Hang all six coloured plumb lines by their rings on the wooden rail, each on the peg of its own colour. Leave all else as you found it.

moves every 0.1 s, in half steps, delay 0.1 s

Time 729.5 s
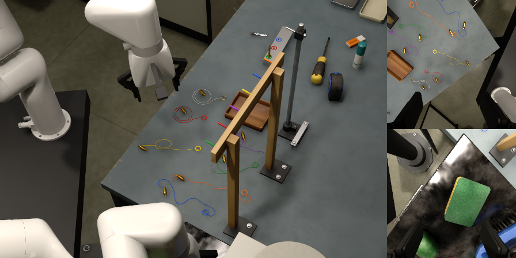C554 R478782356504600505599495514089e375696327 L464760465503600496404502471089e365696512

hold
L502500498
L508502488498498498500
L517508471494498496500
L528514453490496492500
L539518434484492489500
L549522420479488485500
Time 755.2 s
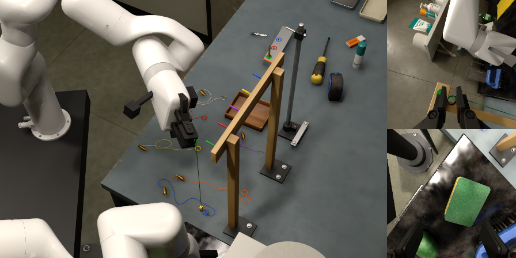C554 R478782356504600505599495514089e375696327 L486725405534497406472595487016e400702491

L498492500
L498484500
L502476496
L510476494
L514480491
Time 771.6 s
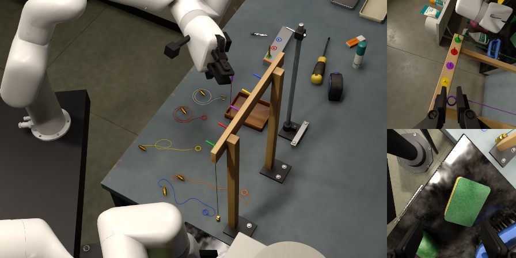C554 R478782356504600505599495514089e375696327 L505724444534497406472595486016e415710501

L473500431
L478500441
L484500461
L489500470
L495500484
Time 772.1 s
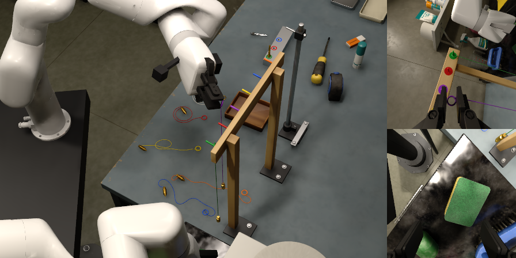C554 R478782356504600505599495514089e375696327 L499724428534497406472595486016e410707497

hold
L500498502
hold
hold
hold
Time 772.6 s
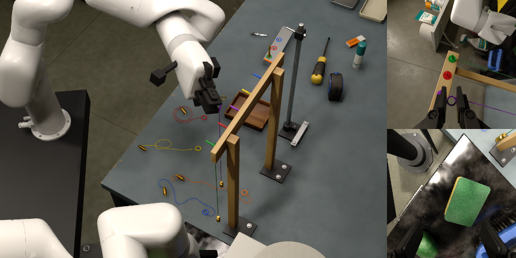C554 R478782356504600505599495514089e375696327 L498724426534497406472595487016e409707496

hold
hold
hold
hold
hold
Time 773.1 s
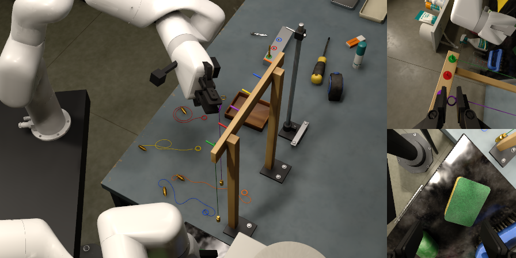C554 R478782356504600505599495514089e375696327 L498724426534497406472595487016e409707496

hold
hold
hold
hold
hold
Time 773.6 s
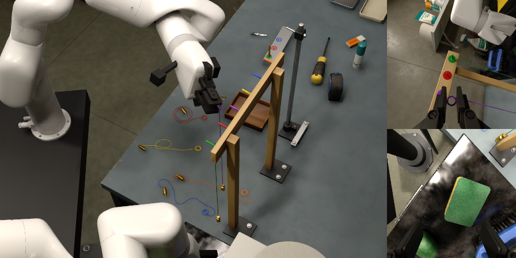C554 R478782356504600505599495514089e375696327 L498724426534497406472595487016e409707496

hold
hold
hold
hold
hold
